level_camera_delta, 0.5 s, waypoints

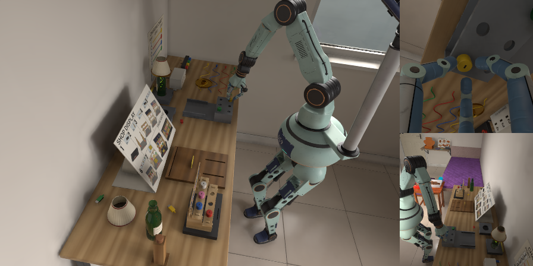R 260 878 1340, -19 98 2, -97 -19 15, 30, tips 0 -23 147, 20 11 146, -20 12 147. Base. Camera 971, 6 66 75, 100 -9 0

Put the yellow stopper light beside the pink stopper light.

R500510500500500500494t500505500i496498500m504498500 B500500500
